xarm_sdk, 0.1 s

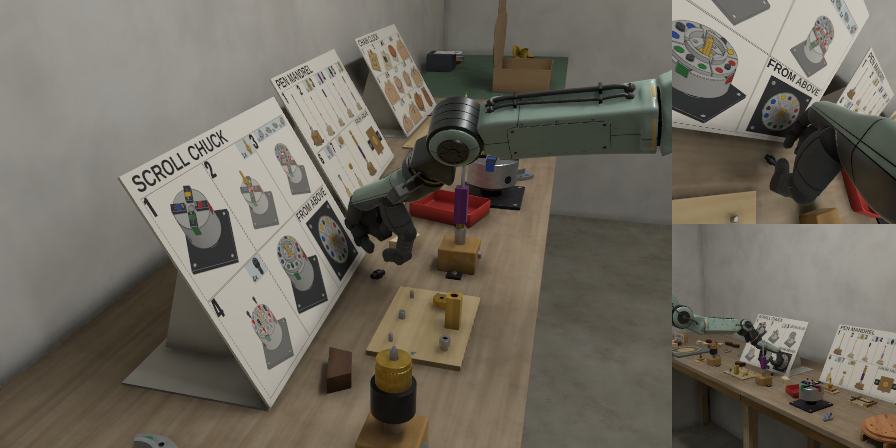R 695 -312 36, -3 -10 -99, 65 -75 6, 11, tips 22 35 128, 23 77 131, 8 53 89, -14 48 79. Base. Camera 768 598 468, -1 -92 -38, -100 2 -2
arm.set_servo_cartesian([694.8, -312.1, 36.1, 176.4, 5.0, 40.6])
arm.set_gripper_position(79)
arm.move_thumb(22.5, 35.2, 128.2)
arm.move_index(23.2, 77.3, 131.0)
arm.move_middle(8.1, 52.8, 89.2)
arm.move_ring(-13.5, 48.3, 79.3)
base.move(0.0, 0.0, 0.0)

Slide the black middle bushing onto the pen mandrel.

arm.set_servo_cartesian([695.1, -311.8, 30.0, 176.7, 3.4, 39.6])
arm.set_gripper_position(77)
arm.move_thumb(22.3, 35.4, 128.7)
arm.move_index(22.8, 77.5, 131.0)
arm.move_middle(7.3, 52.8, 89.4)
arm.move_ring(-13.6, 48.4, 79.4)
